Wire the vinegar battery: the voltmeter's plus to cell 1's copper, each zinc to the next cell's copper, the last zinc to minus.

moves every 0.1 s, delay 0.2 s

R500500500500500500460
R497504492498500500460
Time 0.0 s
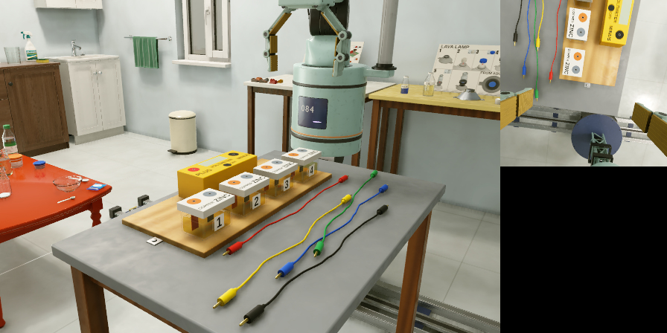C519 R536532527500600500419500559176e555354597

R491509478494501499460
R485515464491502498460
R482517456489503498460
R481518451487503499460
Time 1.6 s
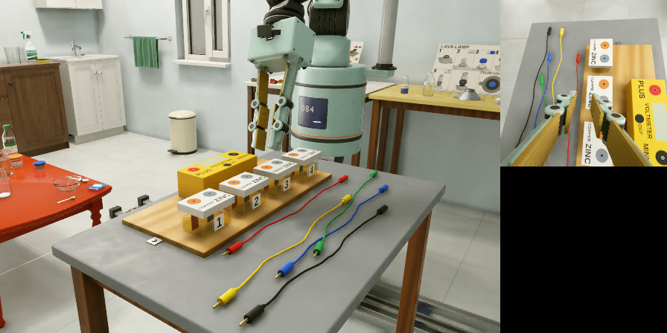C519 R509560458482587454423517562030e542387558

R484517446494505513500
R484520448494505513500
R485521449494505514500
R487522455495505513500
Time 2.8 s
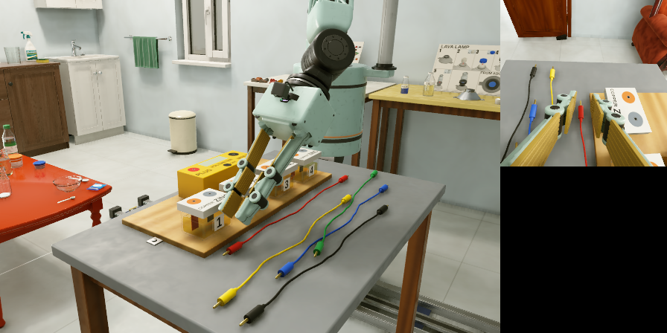C519 R497577421450571450429500571030e552421531

R499528498500504500500
R499534498
R500526500
R501515500
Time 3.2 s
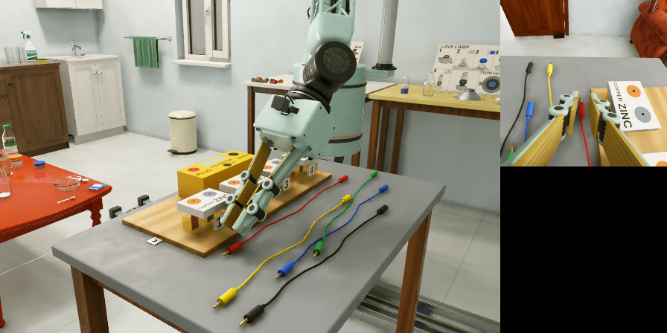C519 R497585420449571452432500573021e552426529

R501511500
hold
R500501500
hold
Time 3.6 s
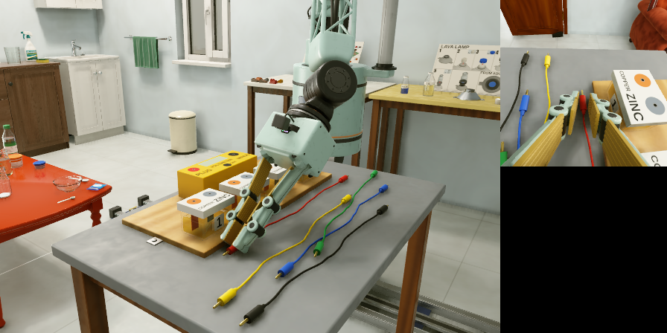C519 R497591420448571452432500573021e552433526

R500500500500500500479
hold
hold
hold
hold
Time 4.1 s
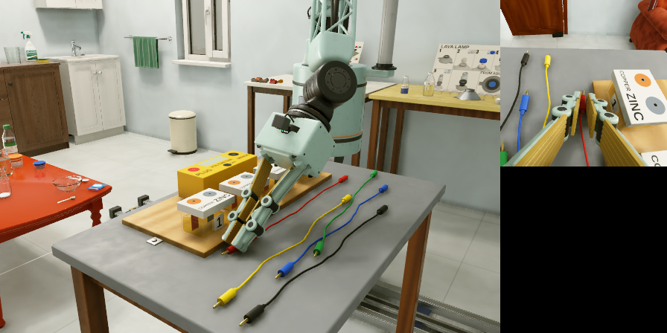C519 R497591420448571452432500573012e552433526

hold
R500485498498501495500
R500470495496501490500
R500458492495500485500
R499458488494498483500
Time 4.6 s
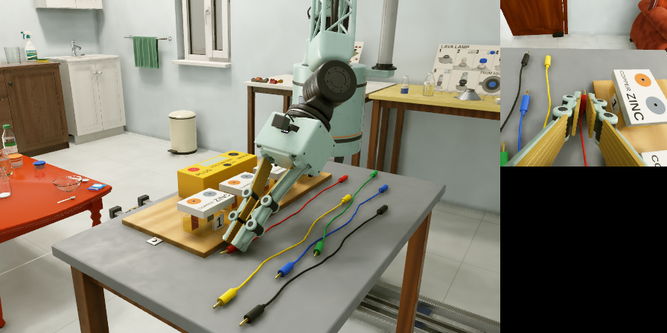C519 R497589420449571451432503574012e551431527

R499459486494497481500
R498461488494497481500
R496469491496497482500
R495475495498497484500
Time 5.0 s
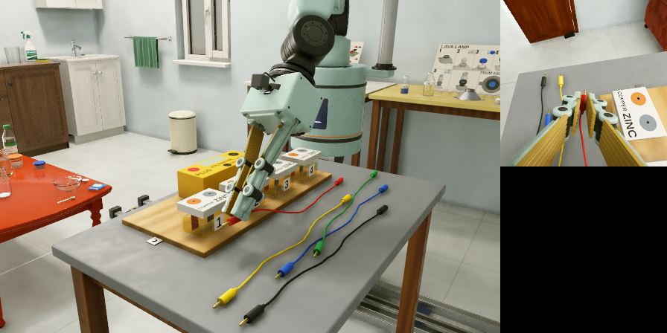C519 R497570415468576444435526572012e542414538

R493478498501497485500
R489479503503498484500
R485484514507499482500
R481487521509500482500
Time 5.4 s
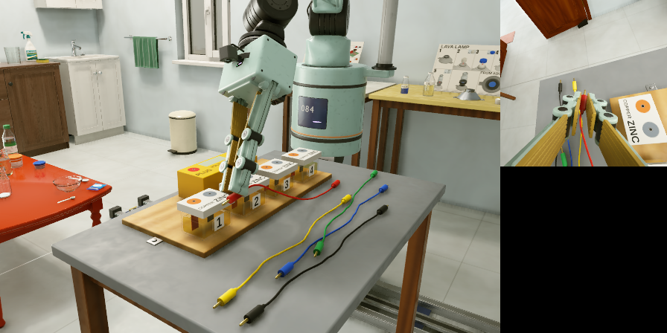C519 R496561414484579441440540569012e534410542

R480492527510500483500
R479497532512501483500
R479500535513502484500
R478501537513502485500
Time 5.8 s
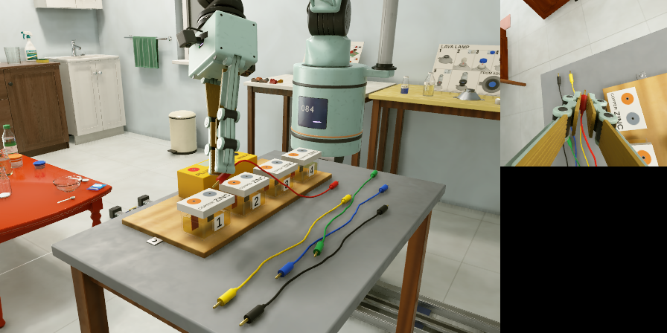C519 R488556424506588452452544575012e519409549

R478502538514502486500
R478503539514502486500
R478505540515502486500
R479504541515502486500
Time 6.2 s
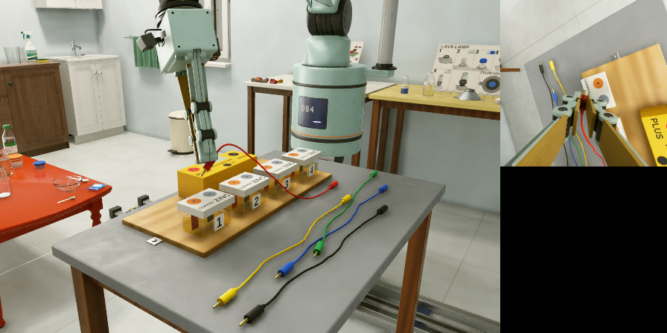C519 R479556439523592468463538585012e507414552

R480503540515502486500
R482503540514501486500
R483502538514501485500
R486503535514501485500
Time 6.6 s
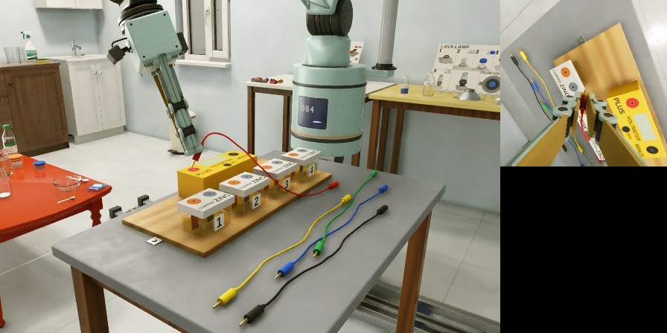C519 R472557454537591483472528592012e497421553

R489506530515501485500
R493510524514502484500
R496514518513502485500
R499517512512501486500
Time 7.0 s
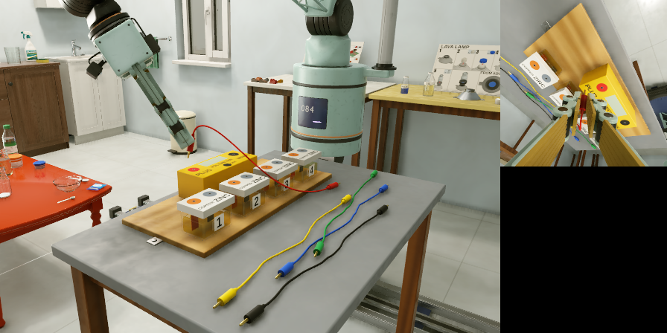C519 R465558470556583500479513597012e482441553

R501517506509501489500
R501512502505501493500
hold
R500500500500500499500
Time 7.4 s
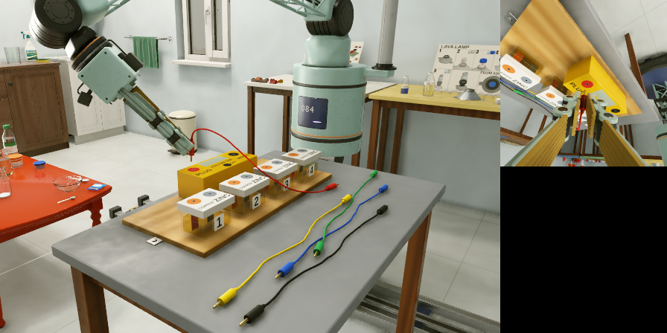C519 R465564474567573510483502598012e477459551

hold
hold
hold
R501505500501500500500
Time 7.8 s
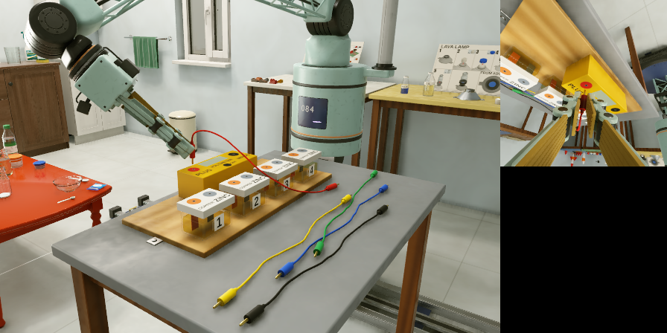C519 R465565474570571511483502599012e476463550

R501509501501500499500
R501512501501500499500
R500510501
R500509500
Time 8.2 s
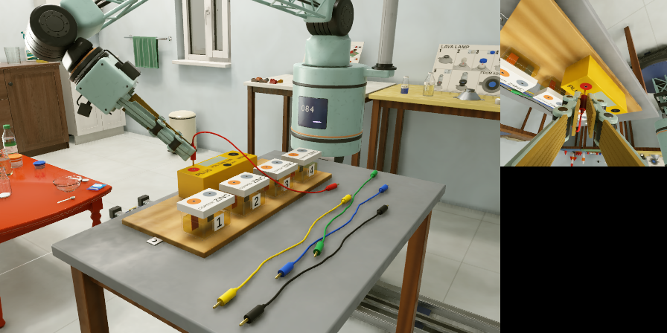C519 R465567474570571512483501599012e476465550

R500510500500500501500
R500513500
R500513500500500502500
R500511500
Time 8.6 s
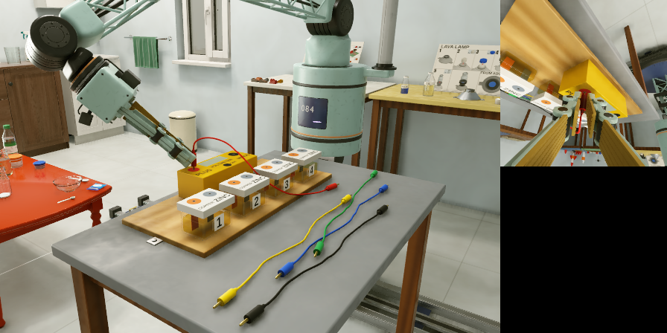C519 R465571474570570512483500599012e475469549

R500508500
hold
hold
R500504500500500501500
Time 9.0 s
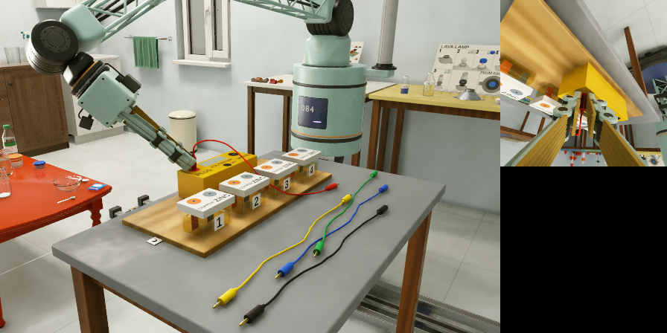C519 R465572475570570512483500599012e475470549

R500501500500500500512
R500500500
hold
hold
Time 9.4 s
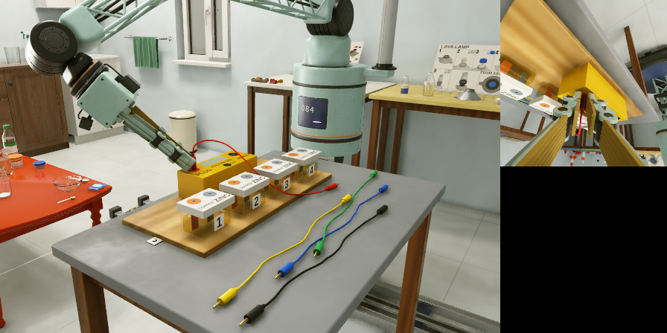C519 R465572475571569512483500599012e475471549

hold
hold
R499499500500499501500
R494489498499496504500
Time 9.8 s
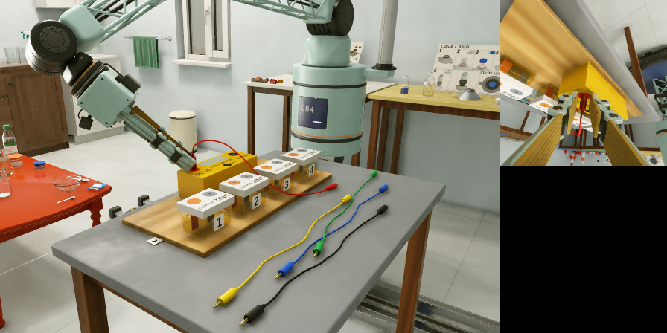C519 R465572475570570512483500599024e475470549

R491476496498492507500
R502466497498488510500
R518464499499486511506
R537467501500485510500
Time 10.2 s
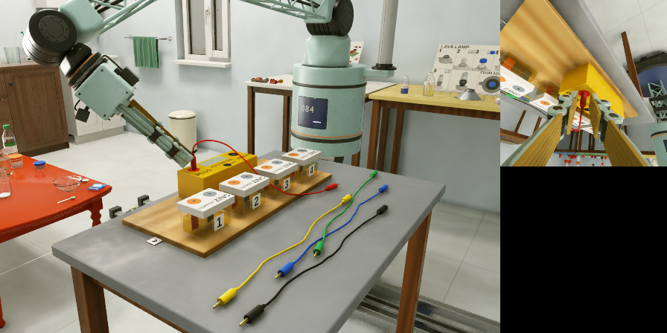C519 R462566474565575515476501597024e479463548

R548474503500486508500
R555483505500487505500
R556487507501489503500
R555495508502490502500
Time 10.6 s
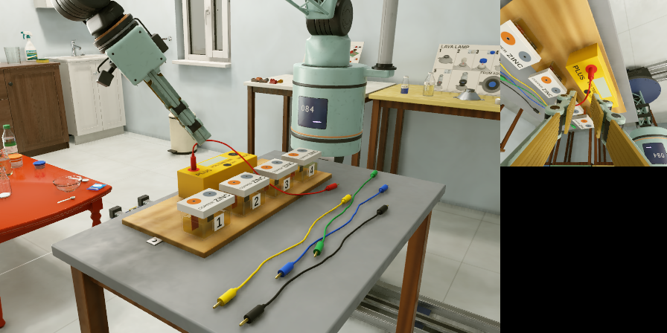C519 R479554474552582525457499590030e496438545

R556501509502491500500
R556508510503492498500
R554514511503492496500
R554517512503492495500
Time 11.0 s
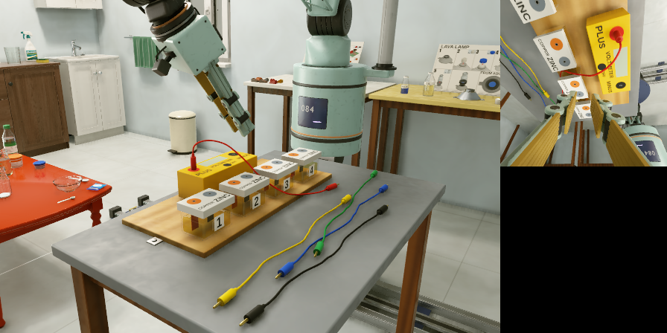C519 R502553478546582533445497584030e512427542

R553519513504492495500
R552521513504491495500
R551524513503491495500
R550525513503490495500
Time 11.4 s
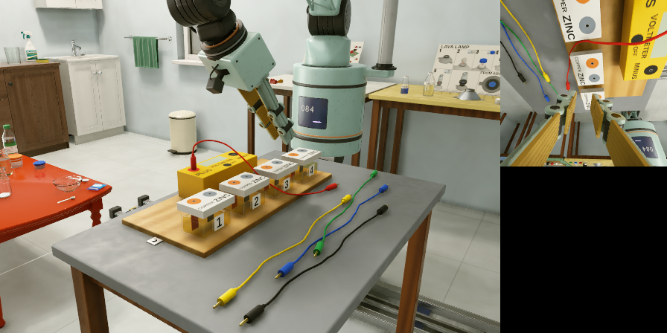C519 R524560483546578542436496576030e523427536

R547527512503490495500
R538530508503490495500
R526528506502491495500
R513518503501495497500
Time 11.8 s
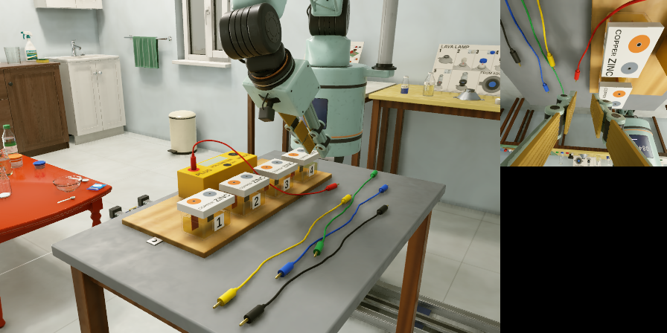C519 R544571488544573552425498566030e535434529

hold
R500499500
hold
R500501500
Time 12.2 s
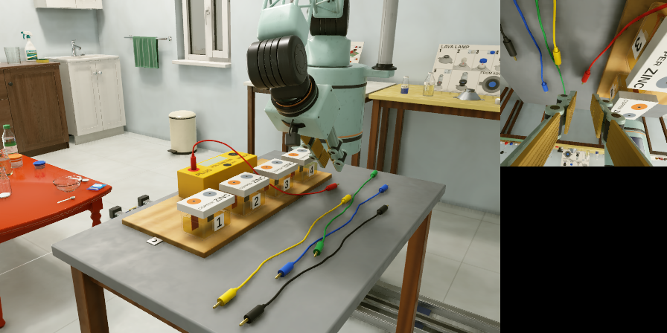C519 R549577489542571556420499560030e537439527

hold
R500508501500500499491
R501521502
R501529501500499500500
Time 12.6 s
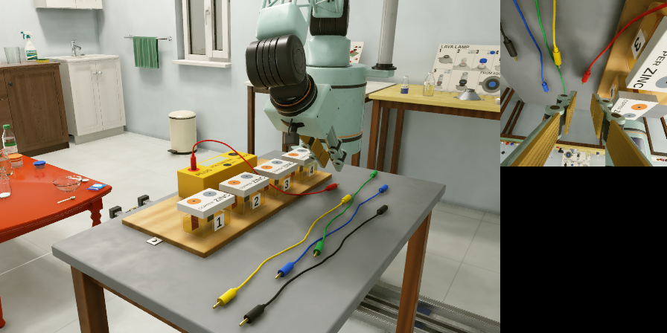C519 R549578489543571556421500561030e537439527

R500528500
R500520500
R500514501
R500506500
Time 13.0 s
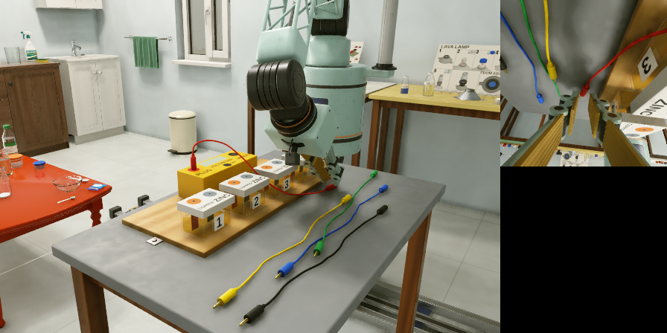C519 R549589489543570557420500560021e536448524

R500503500
hold
R500500500500500500490
R500500500500500500479
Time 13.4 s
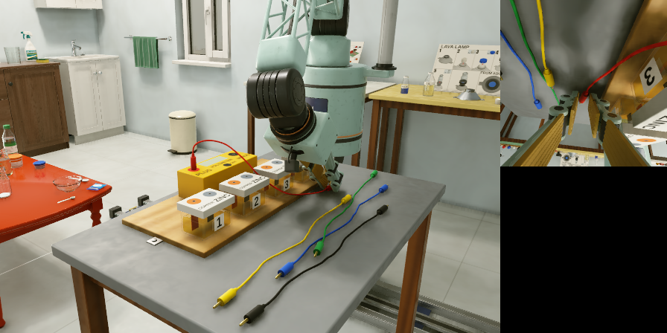C519 R549591489542571556420500560021e536449523

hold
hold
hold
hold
